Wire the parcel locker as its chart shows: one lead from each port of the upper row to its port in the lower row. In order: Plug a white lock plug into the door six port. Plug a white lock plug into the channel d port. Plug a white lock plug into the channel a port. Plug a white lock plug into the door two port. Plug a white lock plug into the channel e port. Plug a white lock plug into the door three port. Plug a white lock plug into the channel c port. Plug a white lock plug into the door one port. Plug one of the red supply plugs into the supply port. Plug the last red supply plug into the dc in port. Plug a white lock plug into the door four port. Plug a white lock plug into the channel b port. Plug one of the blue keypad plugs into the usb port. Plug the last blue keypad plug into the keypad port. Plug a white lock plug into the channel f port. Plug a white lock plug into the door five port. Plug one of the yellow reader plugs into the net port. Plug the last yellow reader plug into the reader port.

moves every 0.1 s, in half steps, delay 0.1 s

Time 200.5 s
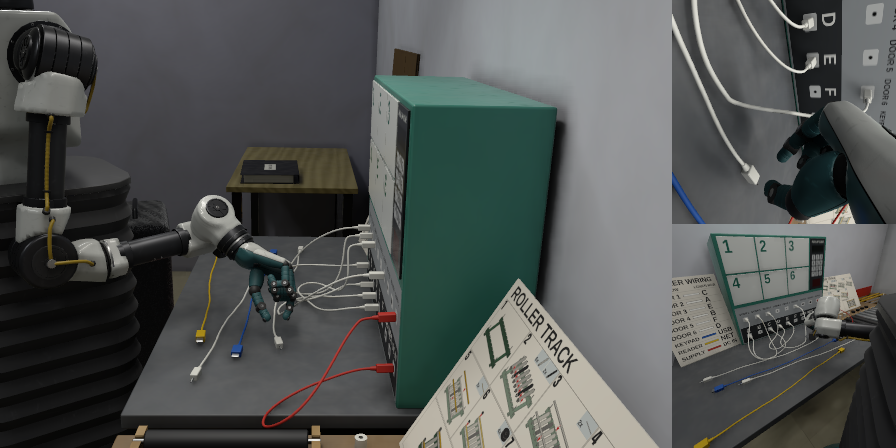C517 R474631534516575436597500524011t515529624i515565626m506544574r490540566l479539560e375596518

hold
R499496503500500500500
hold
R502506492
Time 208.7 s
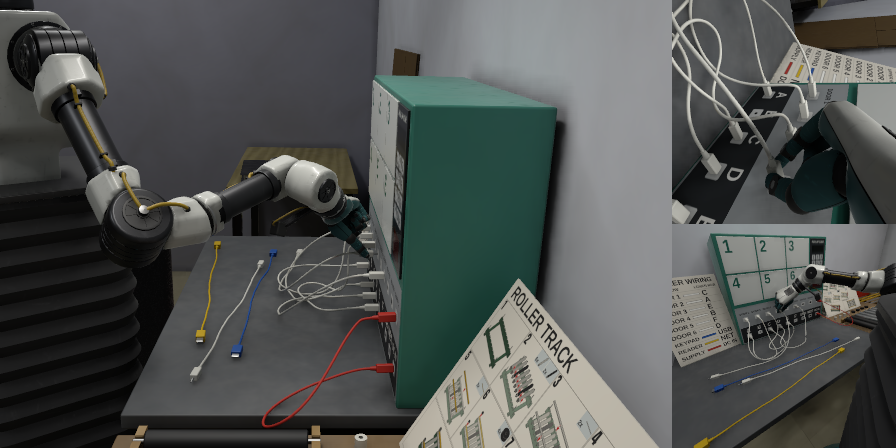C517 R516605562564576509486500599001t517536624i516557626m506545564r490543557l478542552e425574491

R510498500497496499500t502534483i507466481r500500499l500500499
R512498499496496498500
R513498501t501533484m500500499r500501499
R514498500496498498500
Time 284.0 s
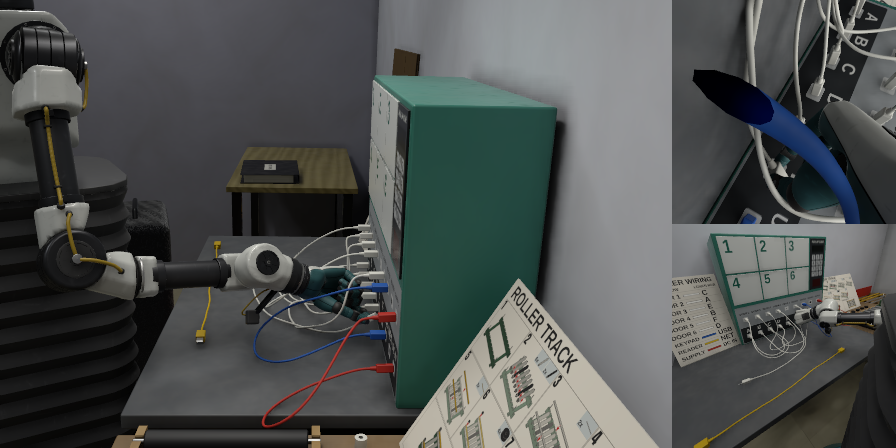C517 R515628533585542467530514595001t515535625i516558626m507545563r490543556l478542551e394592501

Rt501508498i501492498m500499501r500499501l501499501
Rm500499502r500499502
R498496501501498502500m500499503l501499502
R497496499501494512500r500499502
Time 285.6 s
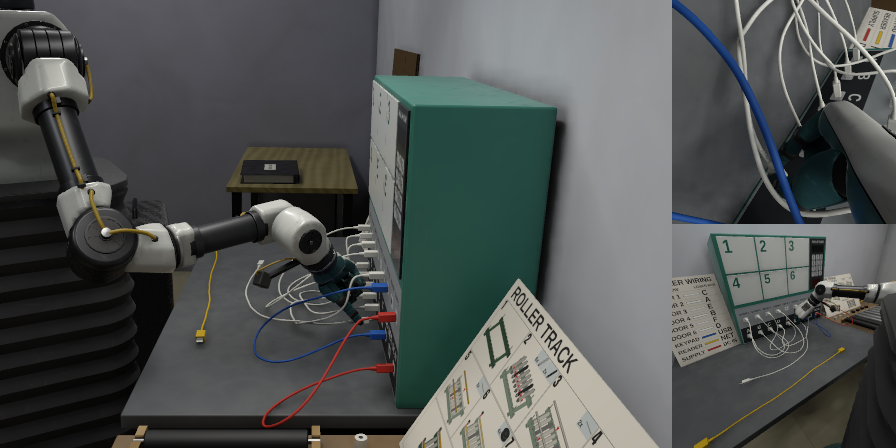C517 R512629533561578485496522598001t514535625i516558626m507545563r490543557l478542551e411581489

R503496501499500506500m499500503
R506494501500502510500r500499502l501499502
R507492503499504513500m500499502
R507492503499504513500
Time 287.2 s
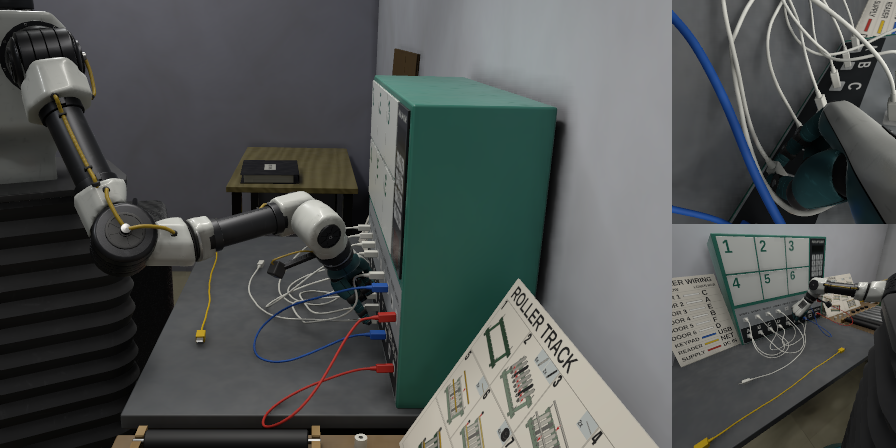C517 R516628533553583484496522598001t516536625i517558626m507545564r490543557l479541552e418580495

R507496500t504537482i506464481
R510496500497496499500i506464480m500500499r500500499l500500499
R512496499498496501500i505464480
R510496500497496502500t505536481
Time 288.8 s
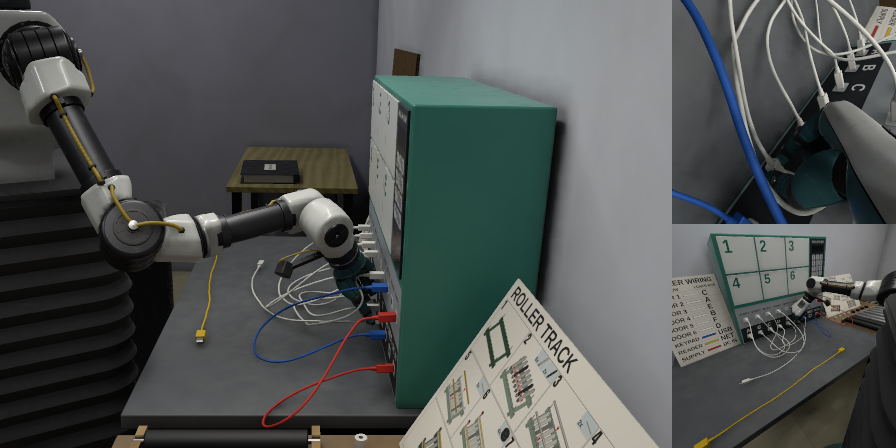C517 R518628533554582484491525596000t518538624i517559627m507545563r490543556l479542550e421580498

R503496501t498499498i500498497m499500506r500498507l500498506
R497496499498502501500t497492500i498506499m499499507r500498509
R494498499501502494500t497491500i498507499m500500506
R494500502504502485500t498491501i498506500m500500503r500500504l499499503
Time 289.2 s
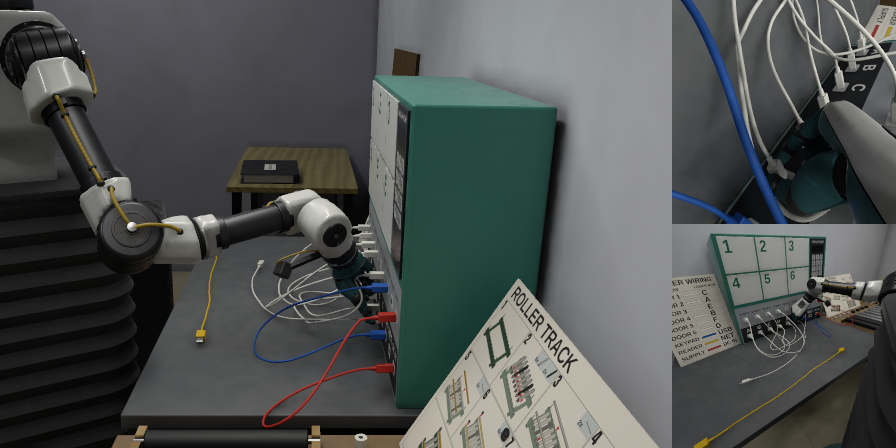C517 R518628532556581484492525597007t515531624i516563625m506544571r490540565l479540556e419580496

R492502503505502479500i499503500m500500502l499499504
R491504501507504478500i499500500m500500502l500500502
Ri500499500l501500502
R496500501
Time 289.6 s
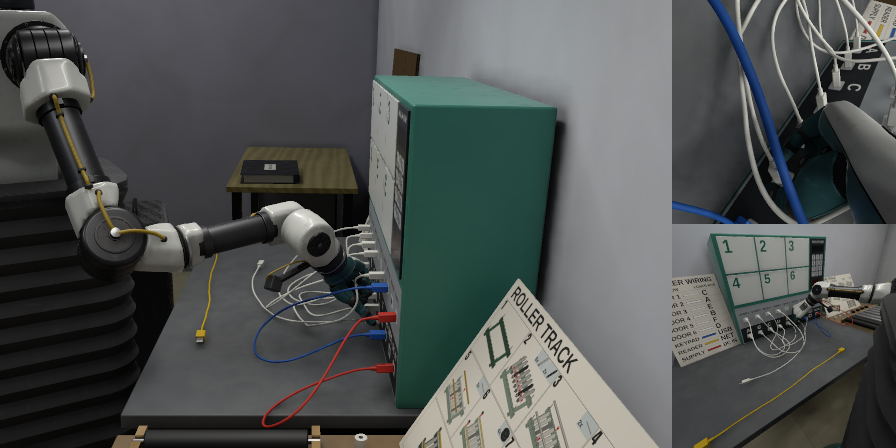C517 R517629533566574485497522598014t514526625i515565625m506544573r490540566l479539559e413581492

Rm500500501
Rt500501500
hold
Rt501502500
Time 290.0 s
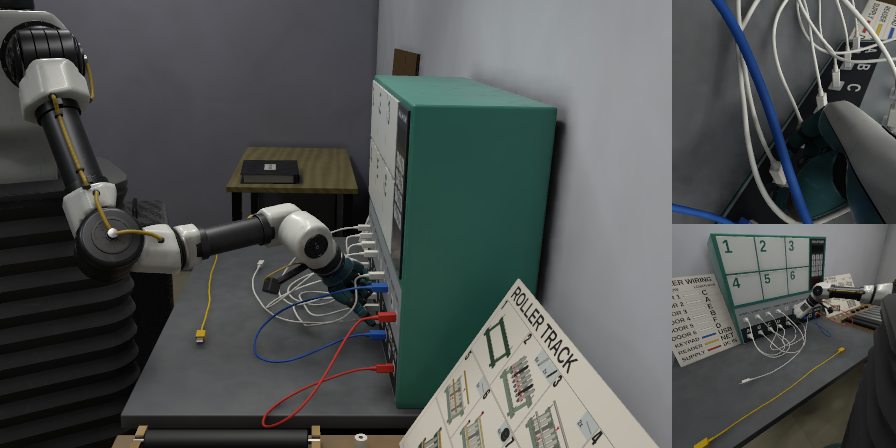C517 R517629533566574485497522598012t514527625i515565625m506544574r490540566l479539560e413581492

Rt501506500i500496500
R501498502
Rt500505500i500496500
Rt500505500i500496500
Rt500505500i500496500
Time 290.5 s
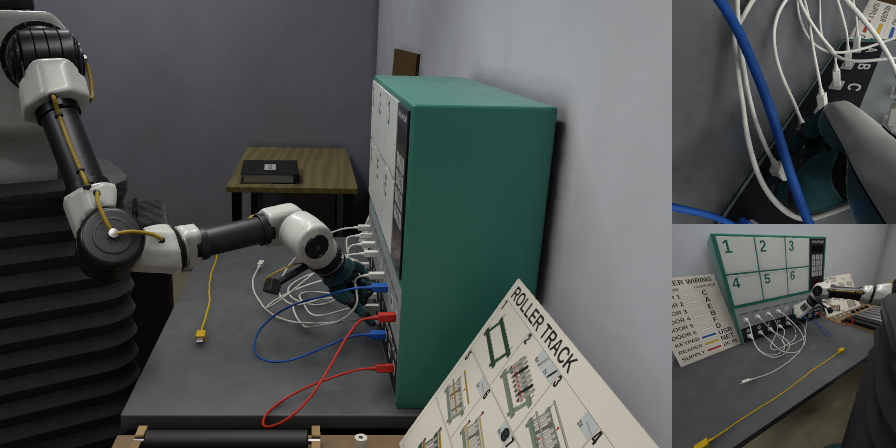C517 R517629533566574485497522598004t515534625i515561625m506544574r490540566l479539560e413581492

Rt500503500i500496500
Rt501504499i501496499
Rt501509497i501491497m500500498r500500498l500500498
Rt501514496i502487496m500500497r500500497l500500497
R500496500499498498500t503522492i504479492m500500497
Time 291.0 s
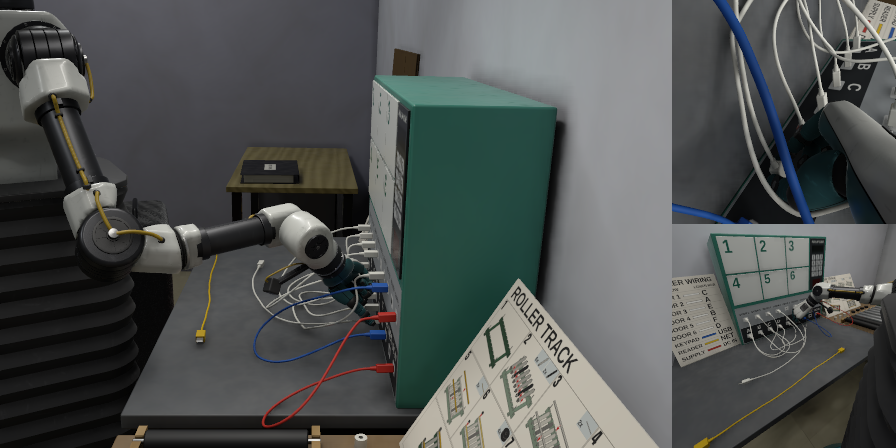C517 R517629533566574485497522598001t515536625i516559625m507544573r490540565l479539558e413581492

R500496500497496499500t504532485i506469485m500500497r500500497l501500497
R503496501496494501500t504535483i506466482m500500497r500500497
R506498501497494502500t504535482m500500497l501501498
R508496502496496501500i506466481m500500497r500500497l500500498
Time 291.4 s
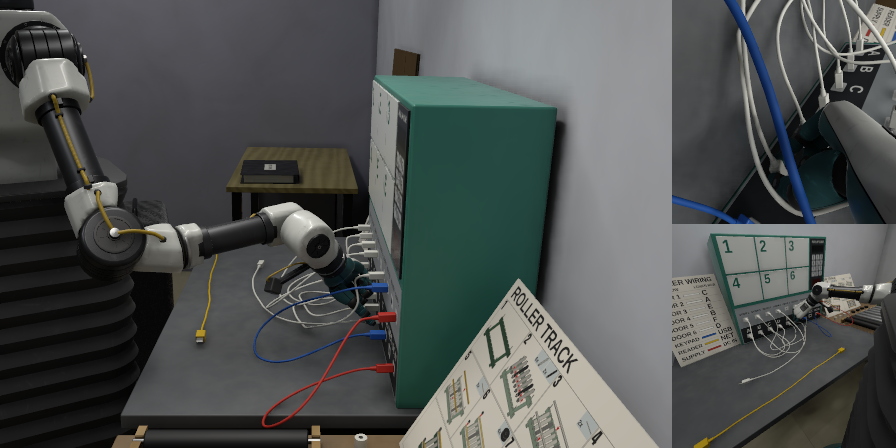C517 R517629532566574486494524597000t515537624i516558626m507544569r490540561l479539555e414581493

R511496502496496501500m500500497l500500498
R513496501m500500497r500500497l500500498
R516496501
R520496501m500500497r500501498l500501499
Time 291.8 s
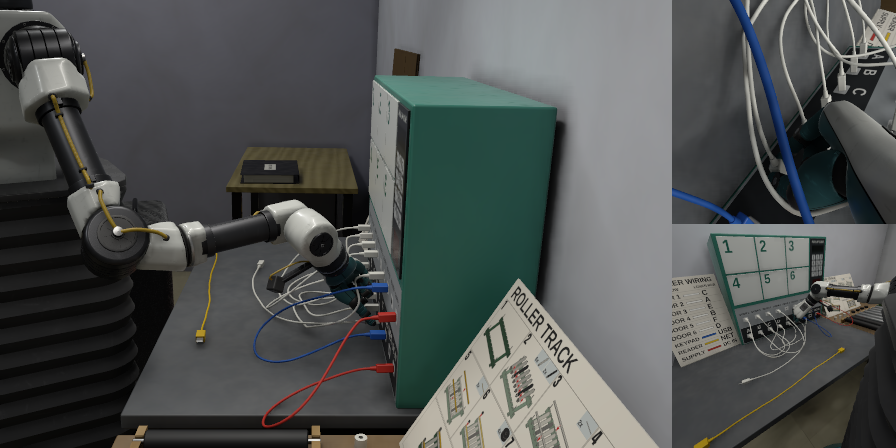C517 R518629532565575486492526596000t516538624i516559626m507544565r490540558l479540553e415581494

R521496502
R523496501
R520496501t503534483m500501499r499501499l500501499
hold
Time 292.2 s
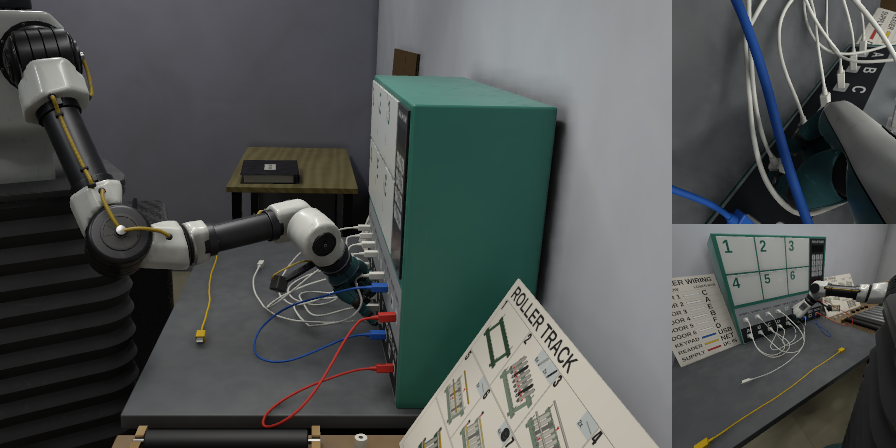C517 R519629532565575486492526596000t517538624i516559626m507544563r490541557l479541552e417581495

hold
R507498503505506497500t502532484i506468483r500501499l500501499
R499498503508510494500t502528487i505471486
R495498503507508495500t501525489i504474488r500501499
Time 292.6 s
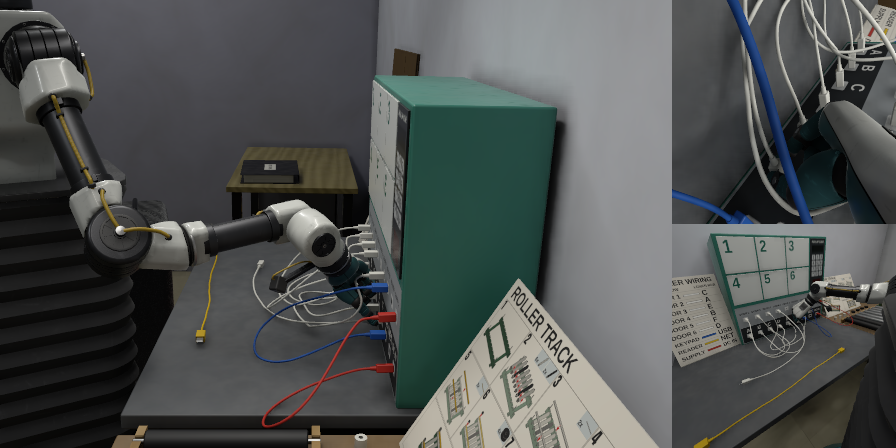C517 R519629532566574485495523597000t516538624i516559626m507545563r490542556l478542551e415581494

R493498505t502523491i504476490
R493498505t502522491i503477490
Rt502521492i503478491r500501500
Rt502521492i502479491
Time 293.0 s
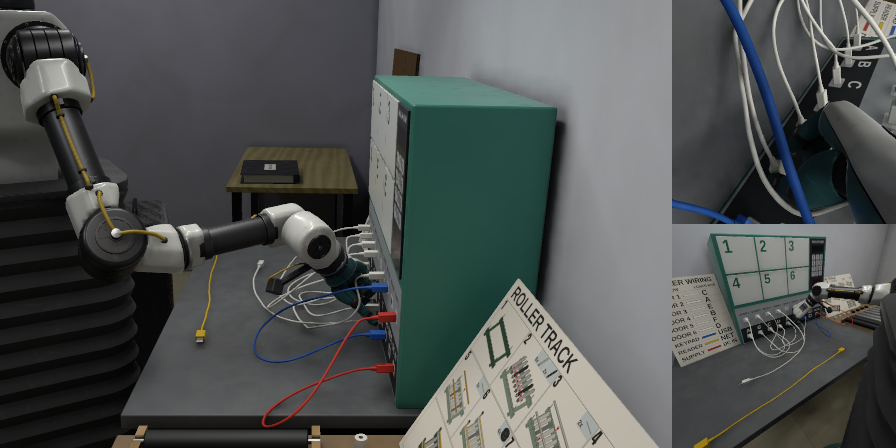C517 R519629532566573485497522597000t515537624i522558626m507545563r490543556l478542550e414581493

Rt502520493i497480492
Ri497481492
R499496503500500500500
R503494501
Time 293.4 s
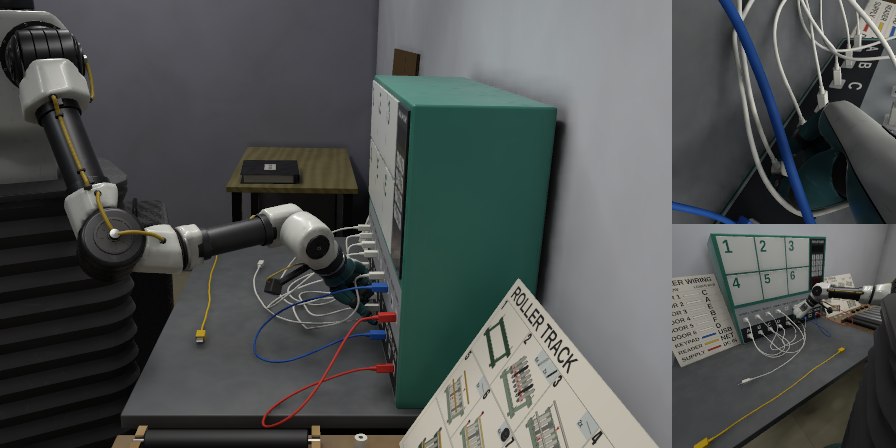C517 R518629533566573485497522597000t513537625i519558626m507545563r490543556l478542550e414582493

hold
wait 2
Rt503517494i499482493m500500501r500500501l500499501
Rt502507497i498490496m500499505r500500503l501498504
Rt502495499i497501498m500499506r500496506l501498507
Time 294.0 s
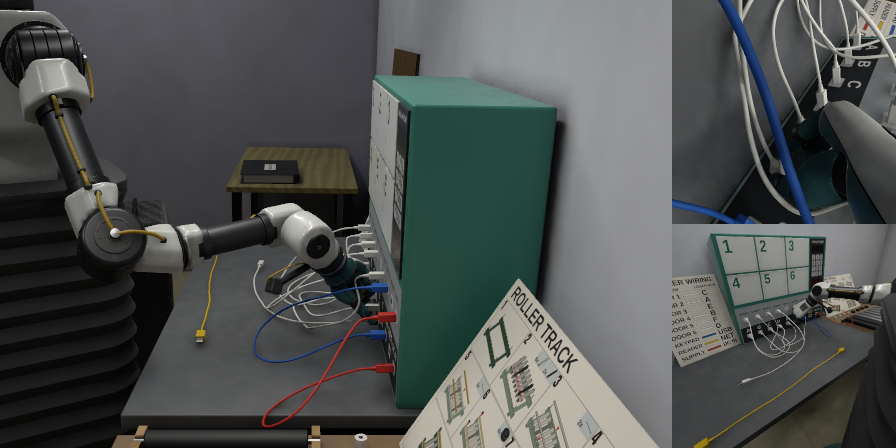C517 R518629532566573485498522597000t514537625i520559626m507545563r490543556l478541551e414581493

Rt501492500i497507499m500498508r500497508l501499504
Rt502492500i498508500m499499507
Rt501493500i497507500r500500504l500500502
Rt501495500i498502500m500500502
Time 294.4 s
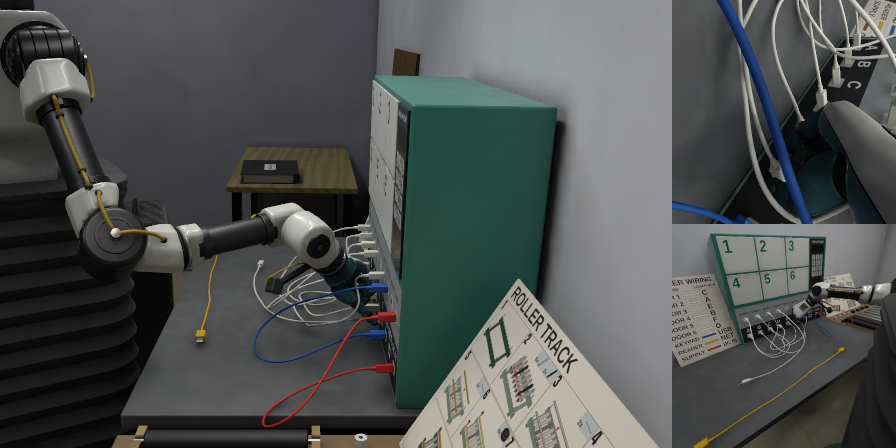C517 R518629533566573485497522597010t515529624i516565625m506543573r490540565l479540556e414581493

Ri499499500
R481490504m500500501l500500501
R449476506l500500501
R424460513501496502500t500500501
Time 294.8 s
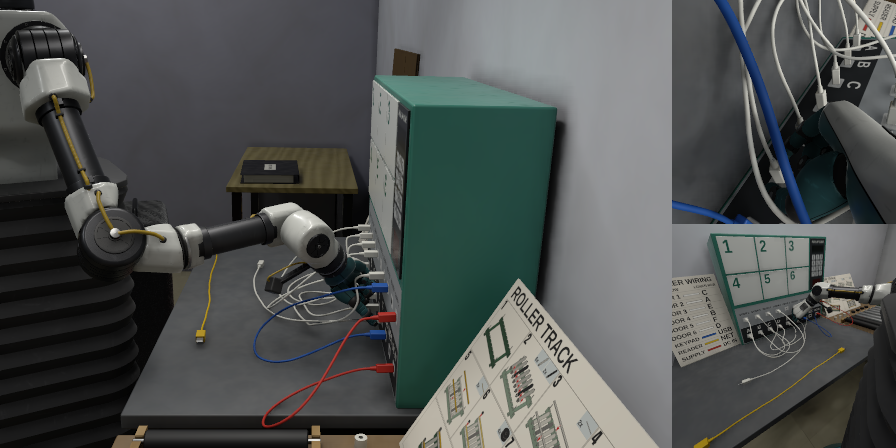C517 R516628533566573485497522597014t515526624i515566625m506543574r490540566l478540558e411581489

R417442521503492501500t500502500
R426432537503484501500l501499501
R435430554506476501500t500502500
R448432565506468501500
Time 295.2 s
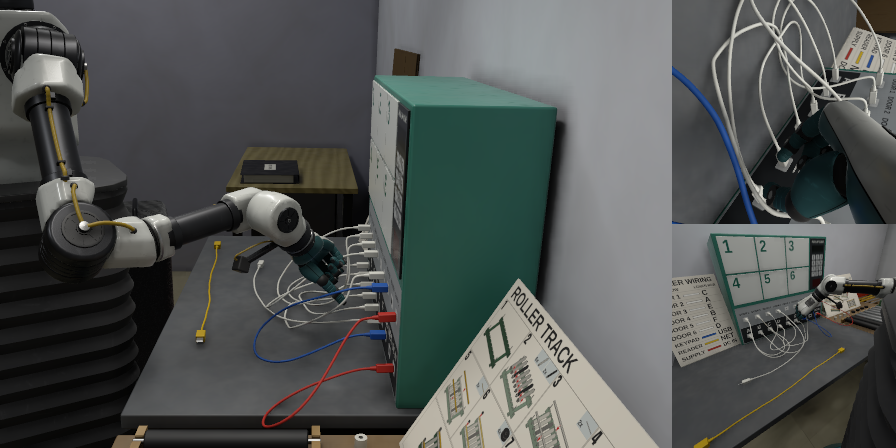C517 R500616539567574492489521597012t516527624i515565625m506543574r490540566l479539559e406574477

R457436571507464503500
R461438573507462503500
R463444574507460503500
R465454573507460503500
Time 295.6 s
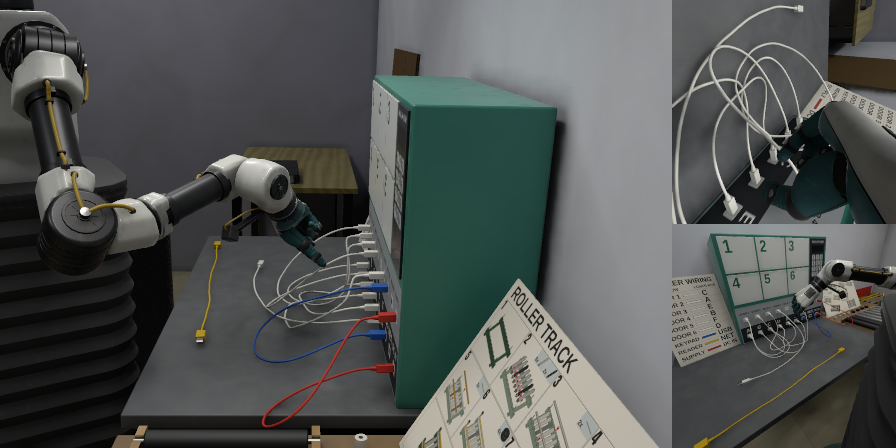C517 R490603553566574512465516592012t516528625i515565625m506543574r490540566l479539560e410571477

R466466574508462504500
R466482574506462505500
R466496574505462504500
R466510574505462504500
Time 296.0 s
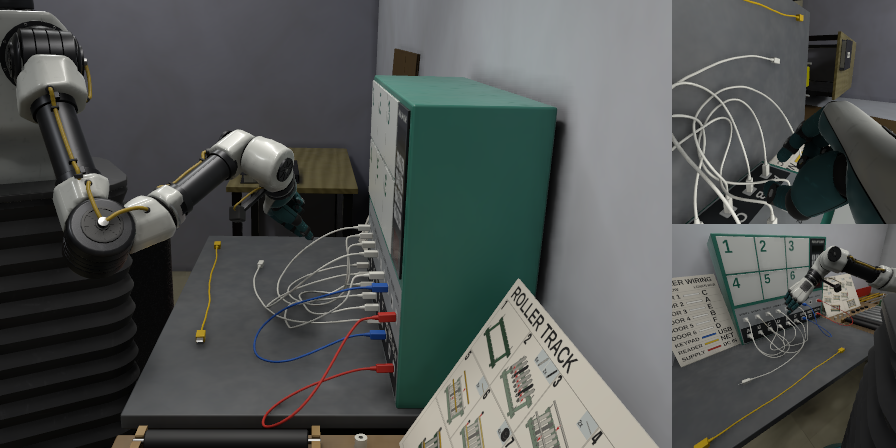C517 R483598569558575532441512580012t516528625i515565625m506543574r490540566l479539560e413580491

R465524573506462505500
R467538572505462507500
R467552572503462505500
R465560573503462505500
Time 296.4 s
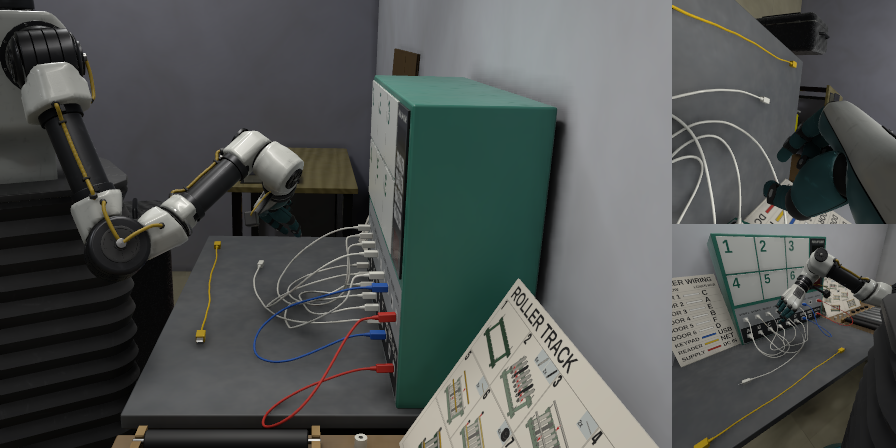C517 R476604584544575549421507561012t516528625i515565625m506543574r490540566l479539560e411590512

R465566573502462506500
R467566572502462506500
R467566572502464506500
R473550555502472506500
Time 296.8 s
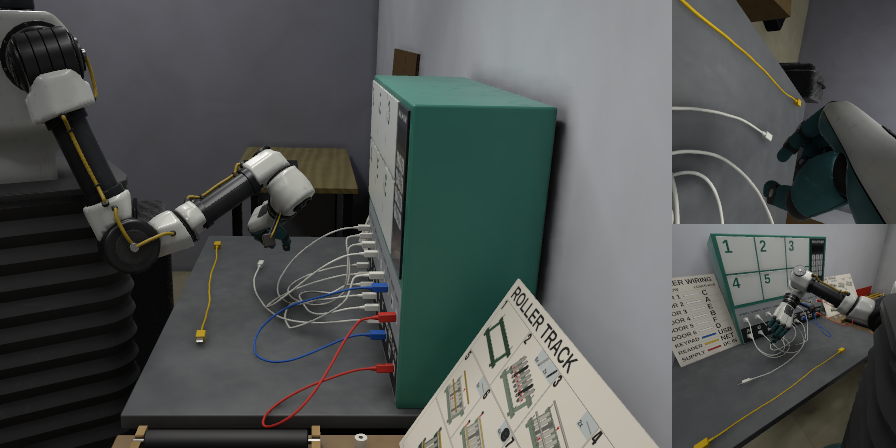C517 R468619600526575561407502537012t516528625i515565625m506543574r490540566l479539560e409593534

R485522527499486503500
hold
hold
hold
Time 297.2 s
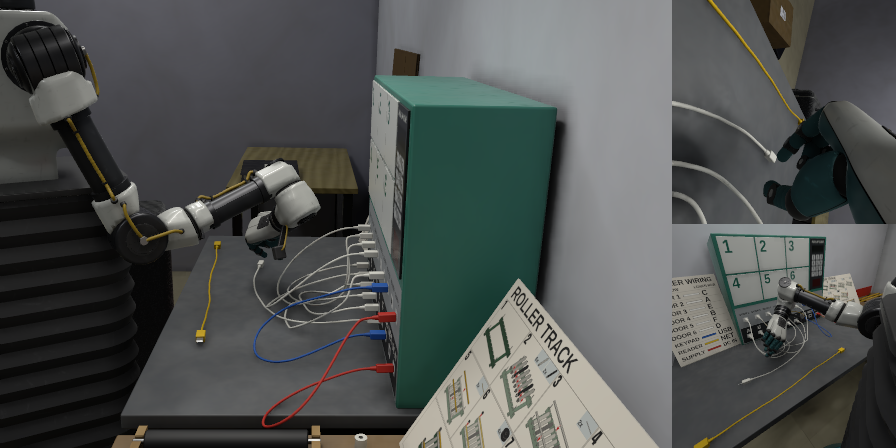C517 R465624605518575563404500528012t516528625i515565625m506543574r490540566l479539560e410592539

R498498501
B500500505
B500500519
B500500537
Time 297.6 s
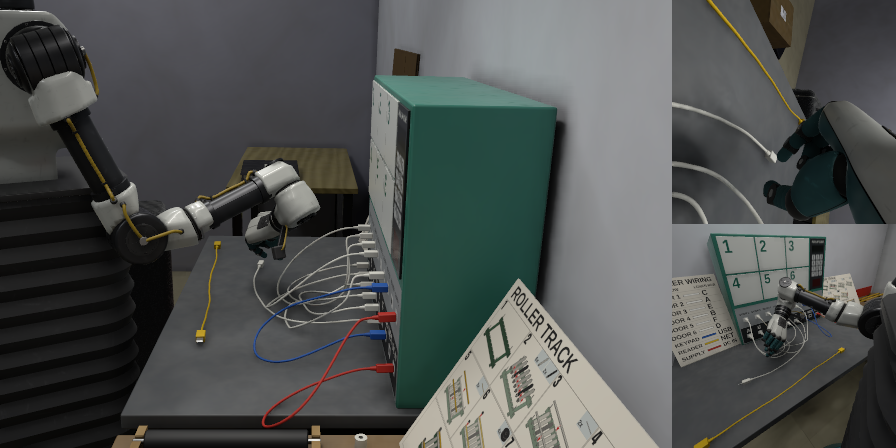C517 R465624606518575563404500527012t516528625i515565625m506543574r490540566l479539560e410592540

B500500550
B500500554
B500500550
B500500536
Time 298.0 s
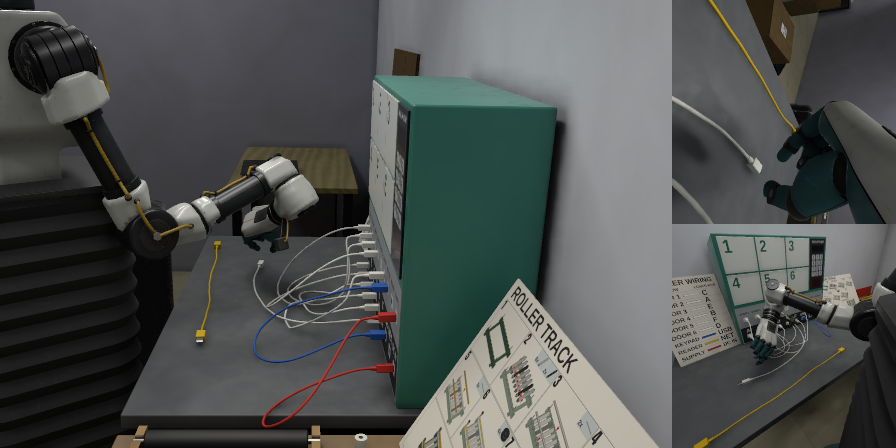C517 R459624622509575565401500513012t516528625i515565625m506543574r490540566l479539560e414592549

B500500517
hold
hold
hold
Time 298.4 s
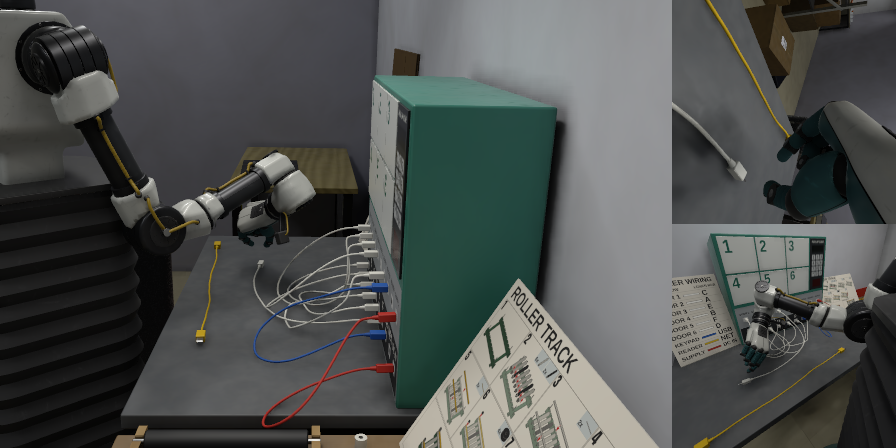C517 R456624626506575565400500509012t516528625i515565625m506543574r490540566l479539560e414592550

hold
hold
R499512498t500501500
R501526497
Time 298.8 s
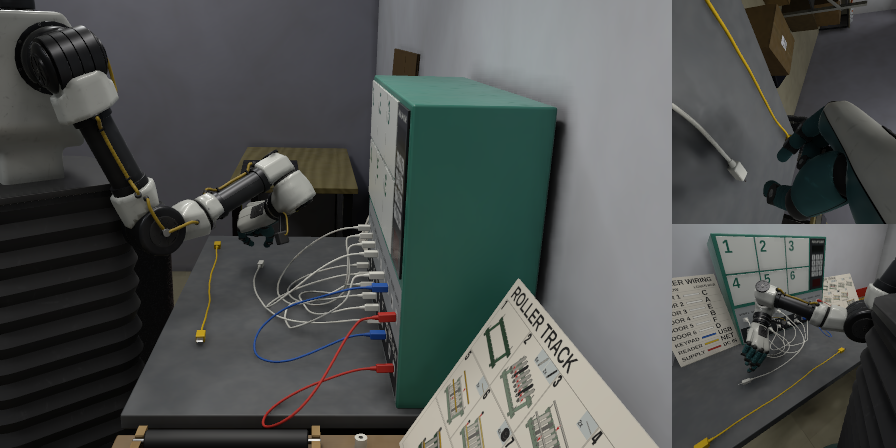C517 R456625626506575565400500509011t516528625i515565625m506543574r490540566l479539560e414592550

R498534497
R497530499
R497518499t499500500
R498504501
